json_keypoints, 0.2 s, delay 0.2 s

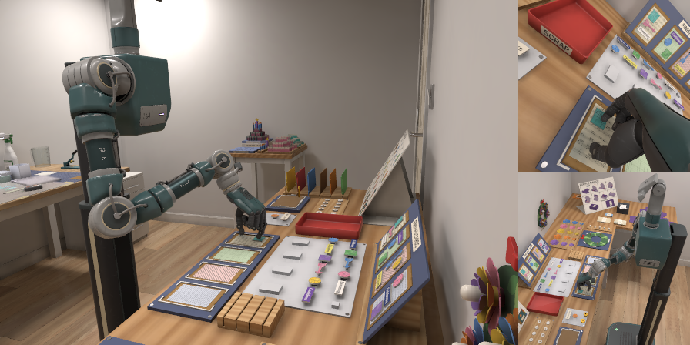R 387 31 23, -10 1 -99, 99 -5 -10, 22, tips 15 21 124, 15 73 126, 6 44 74, -10 40 66, -21 40 59. Base. Camera 740 -919 420, -31 93 -21, 95 31 -4
{"arm": {"points": [399.2, 30.0, 142.0, 365.7, 31.8, 24.8, 407.7, 29.8, 20.4], "thumb": [14.8, 20.9, 124.3], "index": [14.8, 73.0, 125.5], "middle": [6.1, 43.6, 73.8], "ring": [-10.0, 40.4, 65.9], "little": [-21.1, 39.5, 59.0]}, "base": [0.0, 0.0, 0.000]}

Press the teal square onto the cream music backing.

{"arm": {"points": [399.9, 29.9, 144.5, 368.3, 31.3, 27.3, 404.4, 29.5, 23.2], "thumb": [15.8, 25.9, 123.3], "index": [15.8, 66.8, 124.5], "middle": [6.1, 43.6, 72.8], "ring": [-10.0, 40.4, 64.9], "little": [-21.6, 39.5, 58.3]}}
